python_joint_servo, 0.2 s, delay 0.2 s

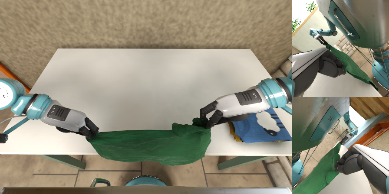R joints 17 46 1 138 101 -90 -34, 293 -177 1016, -1 24 -97, 0 97 24, 0, tips 12 39 125, 21 46 124, 1 50 125. L joints 59 78 -68 136 113 -50 -58, 281 172 964, -1 -22 -98, 13 97 -22, 0, tips 15 -40 125, 22 -51 126, 8 -52 126. Torso joints 316. Base. Head 0 54. Camera 138 0 1361, 58 0 -81, 0 -100 0
right.servo_j([0.302, 0.800, 0.010, 2.402, 1.757, -1.569, -0.597])
right.gripper.move(0.000)
right.move_thumb(0.012, 0.039, 0.125)
right.move_index(0.021, 0.046, 0.124)
right.move_middle(0.001, 0.050, 0.125)
left.servo_j([1.023, 1.363, -1.194, 2.370, 1.972, -0.868, -1.009])
left.gripper.move(0.000)
left.move_thumb(0.015, -0.040, 0.125)
left.move_index(0.022, -0.051, 0.126)
left.move_middle(0.008, -0.052, 0.126)
torso.move(0.316)
base.move(0.000, 0.000, 0.000)
head.move(0.001, 0.950)

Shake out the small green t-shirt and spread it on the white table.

right.servo_j([0.273, 0.745, -0.071, 2.349, 1.412, -1.469, -0.468])
right.move_thumb(0.019, 0.077, 0.105)
right.move_index(0.018, 0.025, 0.113)
right.move_middle(0.005, 0.038, 0.118)
left.servo_j([1.000, 1.269, -1.228, 2.254, 1.824, -0.818, -0.953])
left.move_thumb(0.020, -0.076, 0.105)
left.move_index(0.018, -0.025, 0.112)
left.move_middle(0.005, -0.039, 0.118)
